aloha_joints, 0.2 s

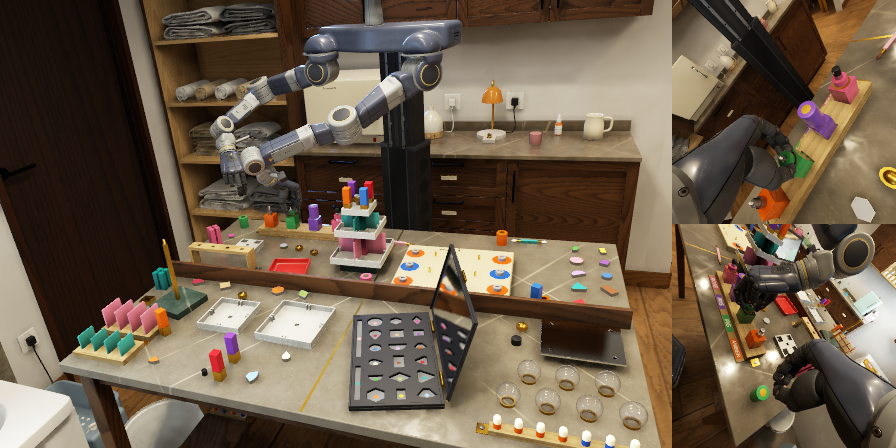R joints 75 74 -104 85 111 -52 -64, 465 -298 134, 2 4 -100, 50 87 4, 5, tips 15 35 124, 24 53 125, 6 55 125, -10 42 59, -22 40 54. L joints -28 69 -69 12 88 -104 -146, 433 -91 87, -1 -4 -100, 100 -8 -1, 17, tips 16 -31 124, 23 -61 125, 6 -65 126, -10 -42 56, -22 -42 51. Torso joints 715. Base. Camera 1541 1138 752, -67 -62 -40, -65 76 -9
[-0.489, 1.203, -1.204, 0.213, 1.541, -1.807, -2.549, 0.17, 0.016, -0.031, 0.124, 0.023, -0.061, 0.125, 0.006, -0.065, 0.126, -0.010, -0.042, 0.056, -0.022, -0.042, 0.051, 1.315, 1.294, -1.810, 1.476, 1.938, -0.908, -1.113, 0.05, 0.015, 0.035, 0.124, 0.024, 0.053, 0.125, 0.006, 0.055, 0.125, -0.010, 0.042, 0.059, -0.022, 0.040, 0.054, 0.715, 0.000, 0.000, 0.000]

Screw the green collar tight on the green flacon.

[-0.491, 1.204, -1.204, 0.214, 1.540, -1.807, -2.544, 0.02, 0.015, -0.042, 0.121, 0.023, -0.057, 0.124, 0.006, -0.057, 0.123, -0.011, -0.043, 0.056, -0.021, -0.042, 0.051, 1.316, 1.293, -1.810, 1.476, 1.938, -0.909, -1.115, 0.00, 0.017, 0.041, 0.123, 0.023, 0.049, 0.124, 0.006, 0.054, 0.125, -0.011, 0.042, 0.059, -0.021, 0.040, 0.054, 0.715, 0.000, 0.000, 0.000]
